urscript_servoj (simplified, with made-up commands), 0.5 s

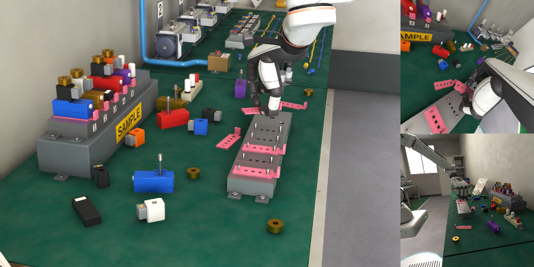R joints -26 0 125 -65 71 91, 510 70 78, 2 -2 -100, 52 -85 2, 11, tips 25 43 155, 25 87 157, 9 64 89, -14 61 80, -31 59 72. Torso joints 396. Base. Camera 350 1157 517, 24 -88 -41, -96 -27 2
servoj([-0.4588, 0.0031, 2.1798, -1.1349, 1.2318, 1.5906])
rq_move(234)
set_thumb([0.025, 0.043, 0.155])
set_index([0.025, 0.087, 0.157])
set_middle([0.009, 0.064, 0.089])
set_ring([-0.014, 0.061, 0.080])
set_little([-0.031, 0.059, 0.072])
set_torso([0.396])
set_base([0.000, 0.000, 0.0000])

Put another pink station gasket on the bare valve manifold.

servoj([-0.5576, 0.2068, 1.9648, -1.0763, 1.6456, 1.8107])
rq_move(255)
set_thumb([0.026, 0.054, 0.151])
set_index([0.027, 0.076, 0.152])
set_ring([-0.015, 0.060, 0.080])
set_little([-0.030, 0.059, 0.072])
set_base([0.000, 0.000, 0.0001])
